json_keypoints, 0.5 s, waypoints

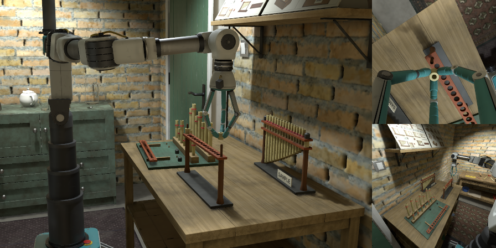R 512 -659 1039, 0 1 -100, -55 84 1, 13, tips 0 -13 198, 12 6 198, -11 6 199. Base. Camera 66 -1854 1333, 26 94 -20, 96 -26 1
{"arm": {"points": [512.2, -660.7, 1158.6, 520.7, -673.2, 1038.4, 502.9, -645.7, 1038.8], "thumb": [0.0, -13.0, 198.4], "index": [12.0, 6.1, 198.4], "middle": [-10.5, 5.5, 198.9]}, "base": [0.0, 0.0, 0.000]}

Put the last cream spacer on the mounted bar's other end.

{"arm": {"points": [511.5, -670.5, 1157.8, 517.0, -679.0, 1037.8, 506.0, -661.9, 1037.8], "thumb": [0.0, -5.2, 195.6], "index": [1.5, 0.0, 194.4], "middle": [-0.1, -1.0, 194.8]}}
